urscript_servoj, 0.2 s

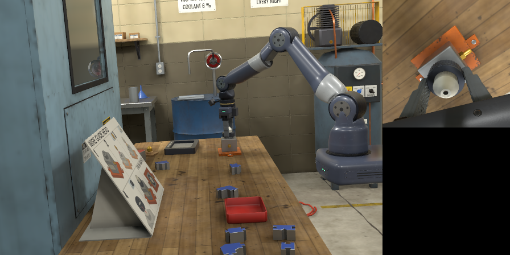R joints 38 48 67 0 65 163, 489 -336 92, 0 0 -100, -36 -93 0, 53. Torso joints 515. Base. Camera 616 1796 476, 2 -99 -16, -100 -1 -7
servoj([0.6650, 0.8408, 1.1687, -0.0002, 1.1270, 2.8454])
rq_move(132)
set_torso([0.515])
set_base([0.000, 0.000, 0.0000])

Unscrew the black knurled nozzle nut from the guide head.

servoj([0.6636, 0.8413, 1.1669, 0.0001, 1.1293, 2.7420])
rq_move(154)
